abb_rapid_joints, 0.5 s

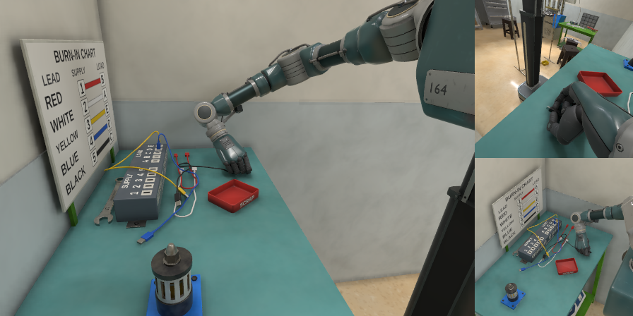R joints 50 67 -78 71 115 -93 -101, 342 -395 817, -40 -11 -91, -28 96 1, 0, tips 17 36 106, 19 55 107, 6 44 66, -10 42 58, -22 41 53. Torso joints 738. Base. Camera 516 367 1194, -17 -91 -39, -98 17 4
MoveAbsJ [49.9,66.6,-77.6,71.2,114.7,-93.0,-100.6], vmax, fine, tool0;
g_MoveTo 0.0;
Set_thumb [17.4,36.1,105.5];
Set_index [18.8,54.5,107.4];
Set_middle [6.5,44.0,65.6];
Set_ring [-10.3,42.2,58.5];
Set_little [-22.0,41.1,53.1];
Set_torso [738.1];
Set_base [0.0,0.0,0.0];

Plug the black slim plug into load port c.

MoveAbsJ [48.5,67.6,-76.7,70.3,117.9,-91.3,-96.4], vmax, fine, tool0;
Set_thumb [17.7,37.9,104.6];
Set_index [19.0,52.9,106.8];
Set_middle [6.5,44.1,65.6];
Set_ring [-10.4,42.3,58.5];
Set_little [-21.2,41.1,52.8];
Set_base [-0.1,0.1,0.0];
